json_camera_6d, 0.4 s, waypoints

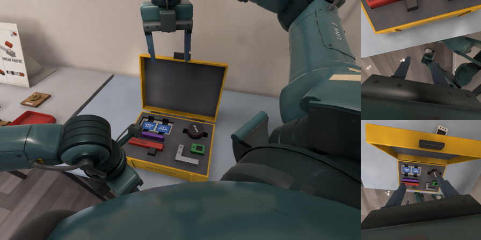R -28 -172 420, 1 67 75, 99 -9 6, 80. L -131 165 384, 2 65 76, 77 47 -42, 52. Base. Head -40 49. Camera 509, 0 -66 -75
{"right": {"position": [-0.028, -0.172, 0.420], "rotation": [-0.103, -0.741, 0.663, 0.995, -0.086, 0.059], "gripper": 0.080}, "left": {"position": [-0.131, 0.165, 0.384], "rotation": [0.635, -0.598, 0.489, 0.772, 0.474, -0.424], "gripper": 0.052}, "base": [0.000, 0.000, 0.000], "head": [-0.694, 0.849]}

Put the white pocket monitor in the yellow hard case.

{"right": {"position": [-0.006, -0.220, 0.456], "rotation": [0.383, -0.664, 0.642, 0.924, 0.279, -0.262], "gripper": 0.080}, "left": {"position": [-0.131, 0.165, 0.384], "rotation": [0.635, -0.598, 0.489, 0.772, 0.474, -0.424], "gripper": 0.052}, "base": [0.000, 0.000, 0.000], "head": [-0.691, 0.849]}
